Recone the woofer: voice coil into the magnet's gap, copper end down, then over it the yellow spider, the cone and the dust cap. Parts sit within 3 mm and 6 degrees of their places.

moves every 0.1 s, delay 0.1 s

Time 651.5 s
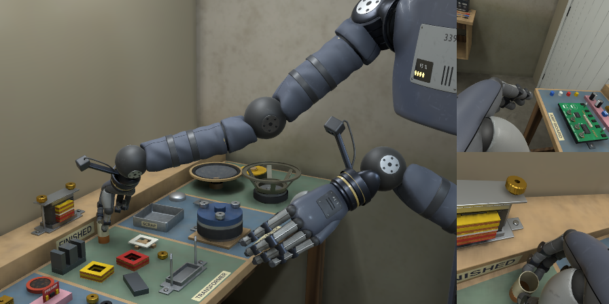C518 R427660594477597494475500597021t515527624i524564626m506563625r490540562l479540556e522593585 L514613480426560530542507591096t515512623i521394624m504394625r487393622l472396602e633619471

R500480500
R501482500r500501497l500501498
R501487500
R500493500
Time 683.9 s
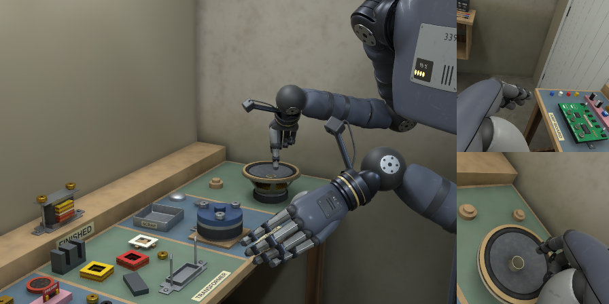C518 R533637647495600506501494600068t515490624i515603625m507543574r491540566l479539559e613604638 L515613480426560530542507591096t515512623i521394624m504394625r487393622l472396602e633619471

R470502507499500504500t500512500i500488500
R460503510499499505500t500508500i500499500
R453504512499499506500t500505500i500495500r500500499e465507504
R449504512499500507500t500502500i500499500r499500500e462505504
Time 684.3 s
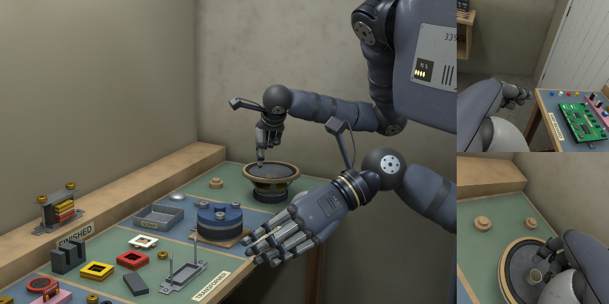C518 R521638650490599505501495600044t515506624i515587625m507543574r491540566l479539559e604607638 L515613479426560530542507591096t515512623i521394624m504394625r487393622l472396602e633619471

R447504512499500507500t500504500i500496500e461504502
R447504512499500508500t500503500i500498500e462503501
R448503512499499508500t500501500i500499500
R448503513499499507500t500501500i500498500
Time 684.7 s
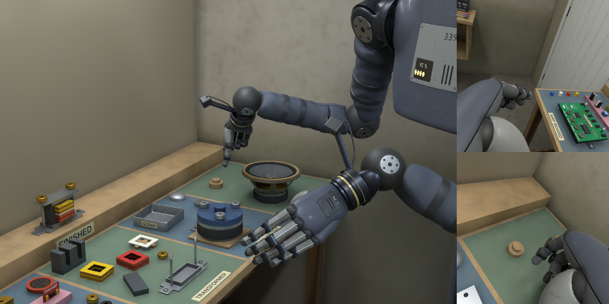C518 R498639656479598503501497600039t515510624i515584626m507543574r490540566l479539559e587609639 L515613480426560530542507591096t515512623i521394624m504394625r487393622l472396602e633619471

R448505513498500507500t500506500i500493500m500500499r500500498l500500499
R451512511498500507500t499500500i500499500m500500501r501500500l501500500
R459525509499500506500t500499500e473498493
R472535506500499505500r500500501l500500501e482500492
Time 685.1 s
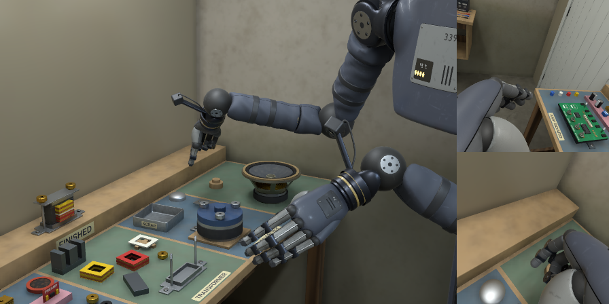C518 R475642661470595500501500600033t515513625i515580626m507543574r490540565l479539559e570608638 L515613480426560530542507591096t515512623i521394624m504394625r487393622l472396602e633619471

R487539503e492503491
R497537500e498505491
R501527499e499504493
R501516499e500502496
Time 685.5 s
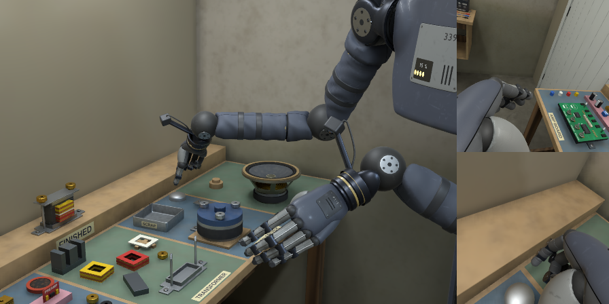C518 R467658663466594500500500600037t515511625i515583626m507543575r490540566l478539560e565609634 L515613480426560530542507591096t515512623i521394624m504394625r487393622l472396602e633619471

R501508499
hold
hold
hold
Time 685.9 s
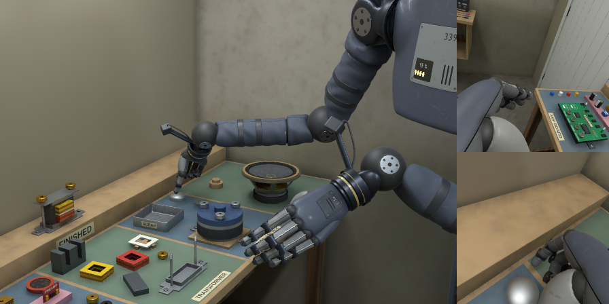C518 R467662663466594500500500600037t515511624i515583626m507543575r490540566l478539560e565610633 L515613480426560530542507591096t515512623i521394624m504394625r487393622l472396602e633619471

R501504500
R501510500
R500514499
R500515499
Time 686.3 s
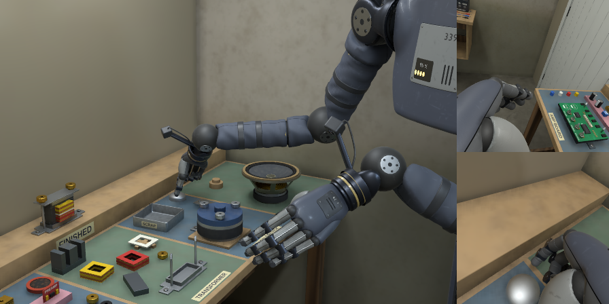C518 R467665663466594500500500600037t515511624i515583626m507543575r490540566l478539560e565610633 L515613480426560530542507591096t515512623i521394624m504394625r487393622l472396602e633619471

R500512500
R500508500
R500504500
hold
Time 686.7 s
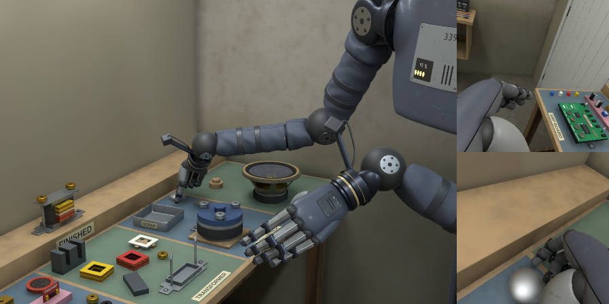C518 R467670663466594500500500600037t515511624i515583626m507543575r490540566l478539560e564610631 L515613479426560530542507591096t515512623i521394624m504394625r487393622l472396602e633619471

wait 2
Rt500505500i500495500
hold
Ri500495500
R501502500t499504500i500495500
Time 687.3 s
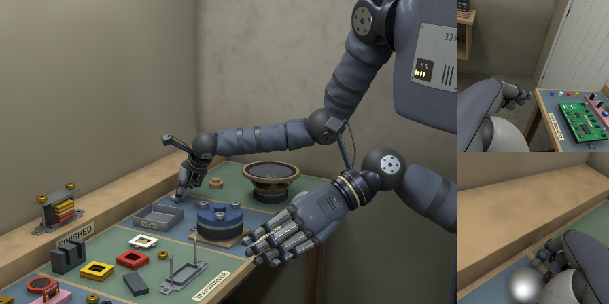C518 R467670663465594500500500600033t516513625i515580626m507543575r490540566l478539560e564610631 L515613479426560530542507591096t515512623i521394624m504394625r487393622l472396602e633619471

Rt499504500i500495500
Rt499504500i500495500
Rt499505500i500494500
Rt499503499i500497499m500500499
Rt500508499i501493499m500500498r500500498l501500498
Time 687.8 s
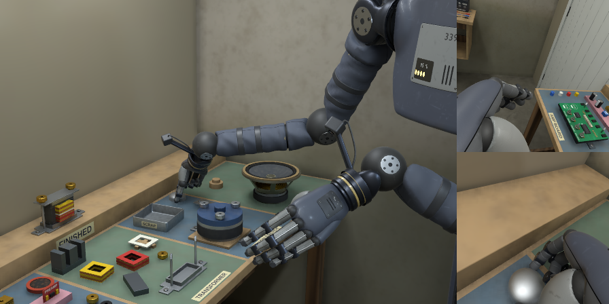C518 R467669663465594500500500600029t516515625i515575626m507543575r490540566l478539560e564610631 L515613479426560530542507591096t515512623i521394624m504394625r487393622l472396602e633619471

Rt500512498i501489498m500500497r500500497
R501500500m500500497r500500497l501500497
R501496500t500513498i501489498m500500497r500500497
R500491500i501488498m500500497r500500497l501500498
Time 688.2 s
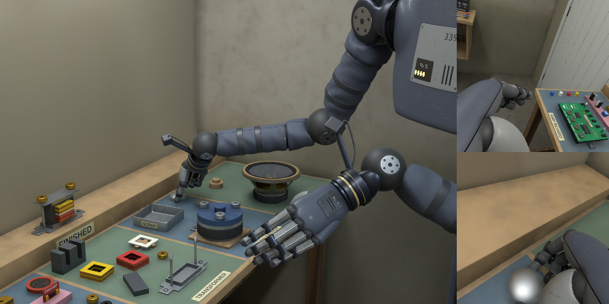C518 R467669663466594500500500600028t516516624i515574625m507543571r490540563l479539557e564611631 L515613479426560530542507591096t515512623i521394624m504394625r487393622l472396602e633619471

R500486500m500500497r500500497l501500498
R500485500m500500497r500500497l500500498
R500487500
R500492500m500500497r500501497l500500498
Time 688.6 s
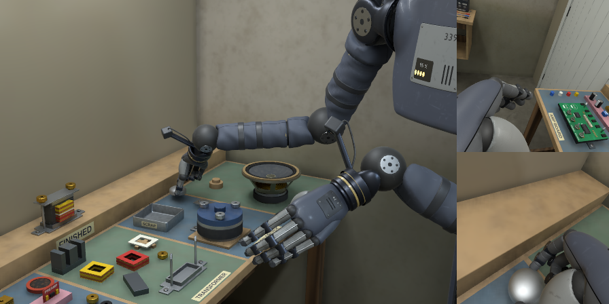C518 R467664663466594500500500600027t515516624i515574625m507543567r490540560l479539554e565610632 L515613480426560530542507591096t515512623i521394624m504394625r487393622l472396602e633619471

hold
Rm500500497l500501498
hold
Rm500501498r500501499l500501499
R500497500
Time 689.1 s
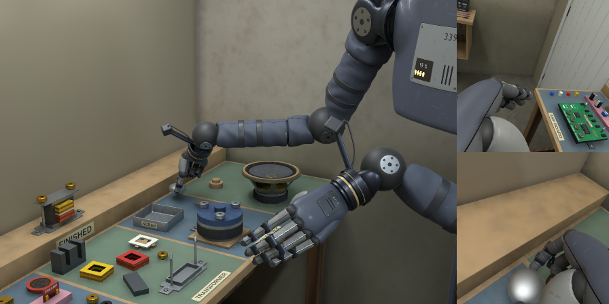C518 R467663663466594500500500600027t515516624i515574625m507544563r490541557l478540552e565610632 L515613480426560530542507591096t515512623i521394624m504394625r487393622l472396602e633619471

R500492500
R500484500m500501500r499501499l500501499e500497506
R500476500e500496508
R504468501e504496509
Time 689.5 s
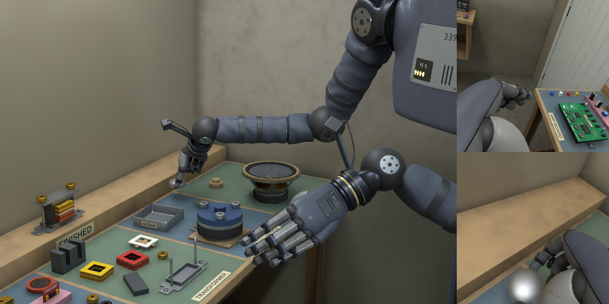C518 R467658663466594500500500600028t515516624i515574625m507545563r490542556l478541551e565609634 L515613480426560530542507591096t515512623i521394624m504394625r487393622l472396602e633619471

R511462501e510496512
R523467501500498500500
R537482501500495500500
R548494502500494500500
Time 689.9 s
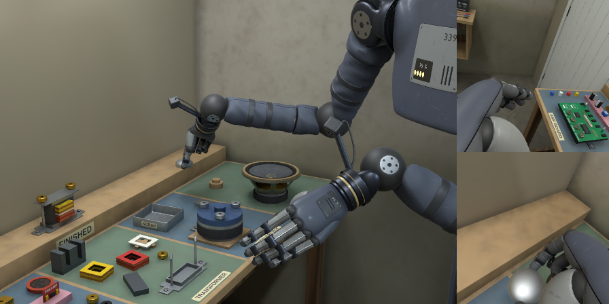C518 R474644663465594499498500600028t515516624i515574625m507545563r490542556l478542551e571608638 L514613479426560530542506591096t515512623i521394624m504394625r487393622l472396602e633619471

R551498503500494500500
R551500503500495500500e556492506
R551500502500495500500e556488505
R551500502500494500500e556486501
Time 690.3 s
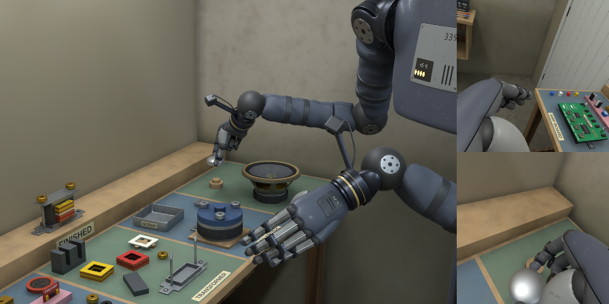C518 R497643664466594497489500599028t515516624i515574625m507545563r490542556l478542551e594607641 L515613480426560530542507591096t515512623i521394624m504394625r487393622l472396602e633619471

R551500502500494499500e556483498
R550500502499494499500e554479495
R548501502499495500500e552475493
R543502503500495500500
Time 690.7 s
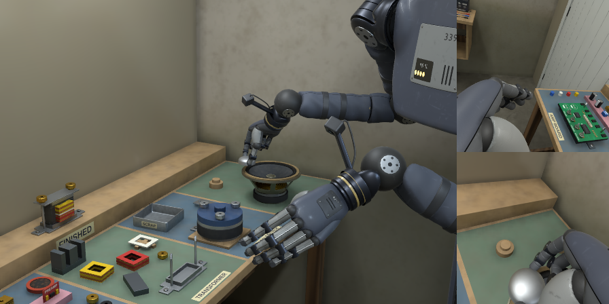C518 R519643664467594493480500598028t515516624i515574625m507545563r490542556l478542551e619599640 L515613480426560530542507591096t515512623i521394624m504394625r487393622l472396602e633619471

R536504502500496500500
R525506501500497500500
R513508500
R505508500
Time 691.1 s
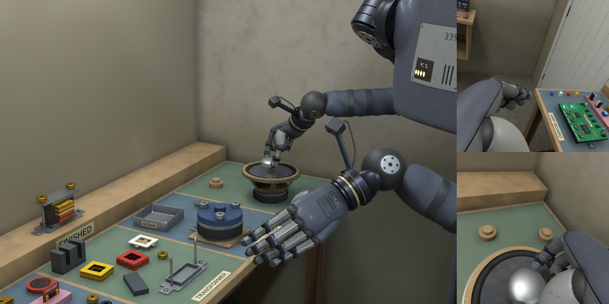C518 R533645665467594491475500597028t515516624i515574625m507545563r490542556l478542551e635590636 L515613479426560530542507591096t515512623i521394624m504394625r487393622l472396602e633619471

R502505500
hold
hold
hold
R499503500
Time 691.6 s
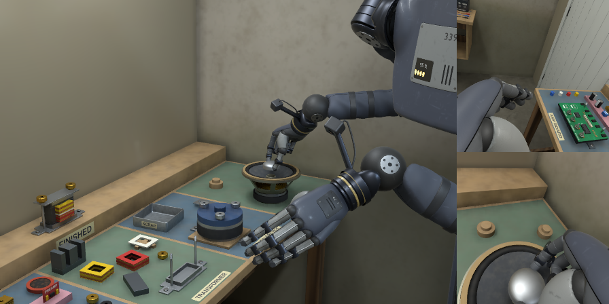C518 R534646665467594491475500597028t515516624i515574625m507545563r490542556l478542551e636590635 L515613480426560530542507591096t515512623i521394624m504394625r487393622l472396602e633619471

R499507500
R500510500
R500512500
R500510500
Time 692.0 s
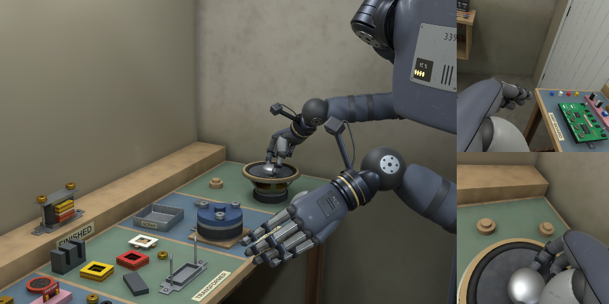C518 R533650665467594491475500597028t515516624i515574625m507545563r490542556l478542551e635591634 L515613480426560530542507591096t515512623i521394624m504394625r487393622l472396602e633619471

R500507500e499500501
R500504500e500499502
R500504501
R500504500
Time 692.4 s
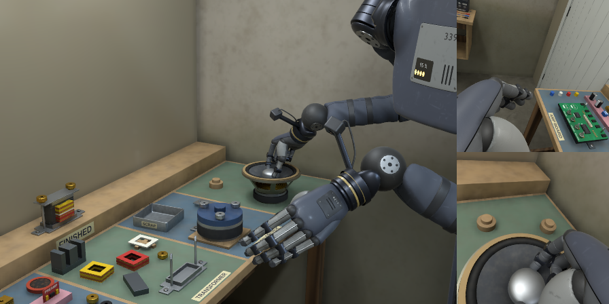C518 R533653665467594491475500597028t515516624i515574625m507545563r490542556l478542551e635592634 L515613480426560530542507591096t515512623i521394624m504394625r487393622l472396602e633619471

R500503500
hold
hold
R500502500t500509499i501491498r500501500
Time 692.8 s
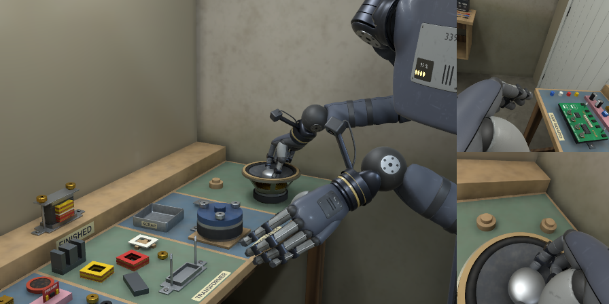C518 R533653665467594491475500597028t516516624i515574625m507545563r490542556l478542551e634593633 L515613479426560530542506591096t515512623i521394624m504394625r487393622l472396602e633619471

Rt500503500i500497500
Rt500499500i500501500r500499500
Rt500498500i500502500r500499500
Rt500497500i500503500
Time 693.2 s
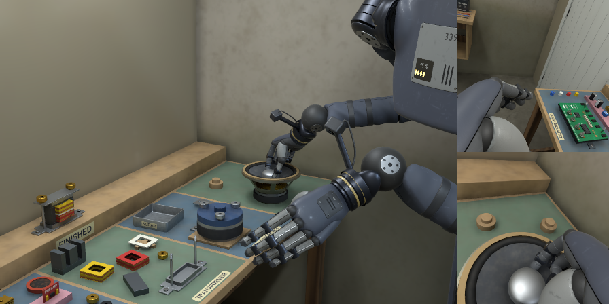C518 R533653665467594491475500597031t516514624i515575625m507545563r490542556l478542551e635593633 L515613479426560530542507591096t515512623i521394624m504394625r487393622l472396602e633619471

Rt500497500i500503500
Rt500497500
Rt500497500i500503500
Rt500497500
Rt500497500i500503500
R500500500t500496500
R500496500i500503500
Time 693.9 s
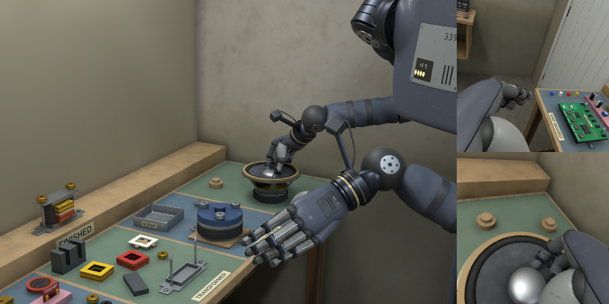C518 R533654665467594491475500597034t516512624i515577625m507545563r490542556l478542551e634593633 L515613479426560530542507591096t515512623i521394624m504394625r487393622l472396602e633619471

R500491500t499504500i500497500m500498512r500498510l501497509
R500489500501500498500t499513500i500488500
R499490500502500494500t499513500
R498494499503500490500t500511500i500489500
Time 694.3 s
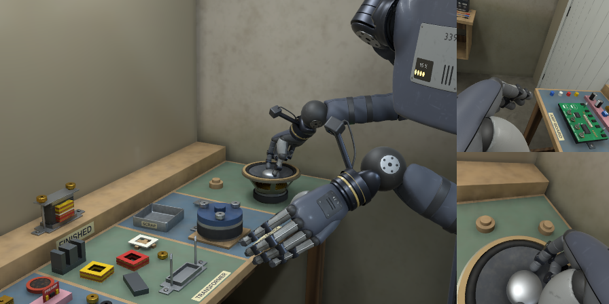C518 R534650665469595492475500597024t515518624i515571625m507543573r490540565l479539559e635592634 L515613479426560530542507591096t515512623i521394624m504394625r487393622l472396602e633619471

R498498499503500488500t500510500i500495500
R498499499503500487500t500501500
R498499499503500488500t501509498i502488497m500500498r500501498l500501498e482501516
R498500499502500492500t500501500i500499500m499500500r500501500l500501500
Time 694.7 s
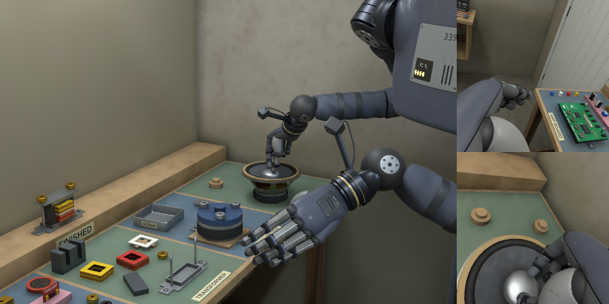C518 R533649665487599496475500597012t515527624i515564625m507543574r490540566l479539559e628593640 L515613480426560530542507591096t515512623i521394624m504394625r487393622l472396602e633619471

R499500500502500495500t501507498i501494498m500500499r500500499l500500499
Rt499499501i499505501m500500501r500500501l500500501
Rt500503500i500498500m500501500
Rt500508498i501492498m500500497r500500498l501500498
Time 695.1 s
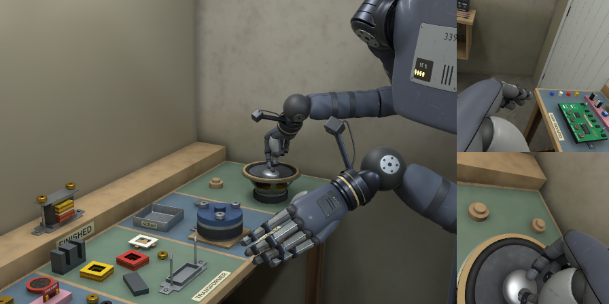C518 R533649665493600499475500597005t515531624i516560624m506543574r490540565l478539559e624593643 L515613480426560530542507591096t515512623i521394624m504394625r487393622l472396602e633619471

Rt500500501i500502500m499500500r500500501l501500500
Rt500504500i500499500m500499500r501500500
R500502500t500495501i499506502m500500502r500500502
R500505500t500502499i500498500m501500500r499500500
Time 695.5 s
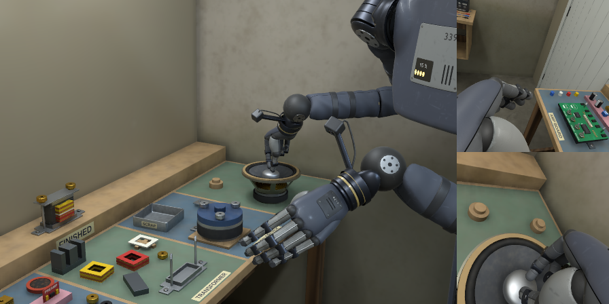C518 R533649665493600499475500597000t515535624i516558624m506543573r491540565l479539559e624593643 L515613480426560530542507591096t515512623i521394624m504394625r487393622l472396602e633619471

R500508500t499497501i499503501m500500501r500500501
R500510500
R501511500499500499500t500496502i499504501
R501512500
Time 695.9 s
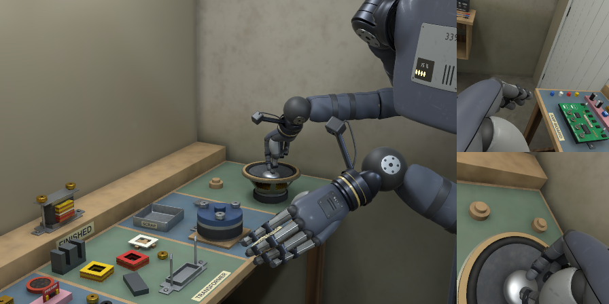C518 R533651665493600499475499597002t514534624i516560625m506543574r490540566l479539559e624594643 L515613479426560530542506591096t515512623i521394624m504394625r487393622l472396602e633619471

R500512500t501496501i500503501
R501514500
R501515501
Rt501496501
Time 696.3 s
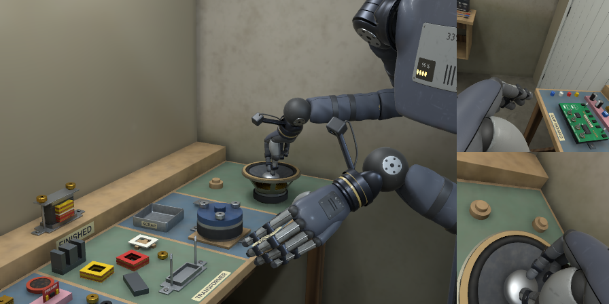C518 R533651665492600499475499597003t514534624i516561625m506543575r491540566l479539559e624594642 L515613479426560530542506591096t515512623i521394624m504394625r487393622l472396602e633619471

hold
Rt502495501i499503500
hold
R501512500i499504501
R501506500t502497501i500502500
R501495501t501504499i500496499m500500499r500500499e502496504
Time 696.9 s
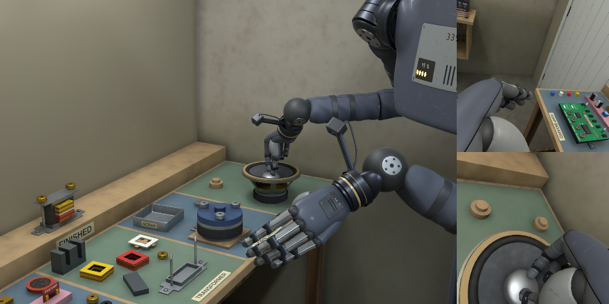C518 R533651665493600499474499597005t515532624i515561625m506543575r491540566l479539559e624594642 L515613479426560530542506591096t515512623i521394624m504394625r487393622l472396602e633619471

R501480501t501512497i502490497m500500497r500500497l500500497e502491508
R503468502499499504500t500506499i501495499m500500498r500500498l500500498e511491500
R510468503497498509500t499482504i498519504l500500499e525491487
R515475506495497513500t499459504i497540504m500500502r499500502l500500502e535488479
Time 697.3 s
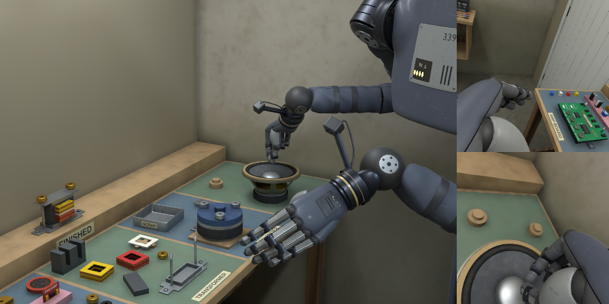C518 R534643665490599497474501596000t516538623i517555624m506543572r491540564l479539557e626592643 L514613480426560530542507591096t515512623i521394624m504394625r487393622l472396602e633619471

R517483508494496515500t500455499i498542499e538482478
R517488509494496516500t500469496i501529496l500500502
R516490509494496516500e532478479
R516490509494496516500e528475483
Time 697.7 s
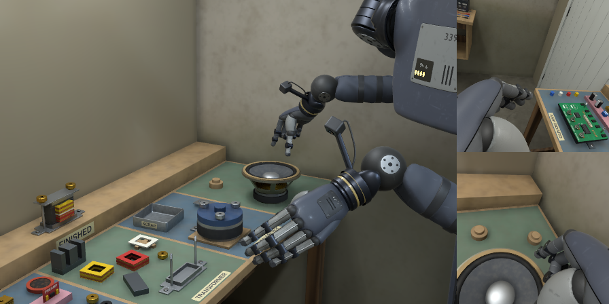C518 R540635668468594487468502595066t515491624i515600625m506543574r490540566l479539559e641585634 L515613480426560530542507591096t515512623i521394624m504394625r487393622l472396602e633619471

R517490508493496516500e525474487
R517491507493496516500e520482483
R516491508494497516500e515493478
R515491508494497516500e510498479
